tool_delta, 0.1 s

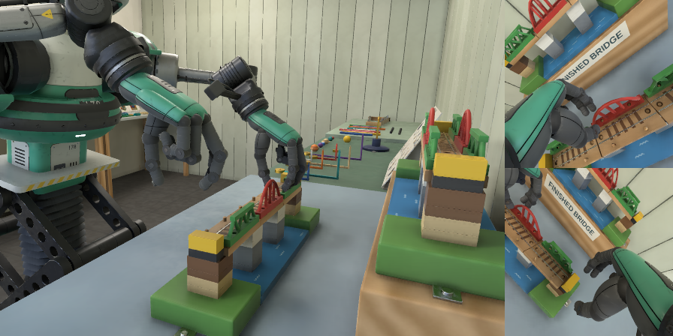R -90 128 474, 1 100 0, 99 -1 -12, 50, tips 15 14 125, 24 80 125, 6 79 125, -10 40 66, -22 39 60. L 52 187 671, 1 100 -2, -91 2 42, 22, tips 15 -28 124, 24 -66 125, 6 -66 125, -10 -40 62, -21 -39 57. Base. Camera 331, 1 23 97, 100 -2 0

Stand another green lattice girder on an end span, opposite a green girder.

R500500500500500500499t500500500i500499500m500500500r500500500l500500500 L500500494500500500501t500500500i500500500m500500500r500499502l500500502
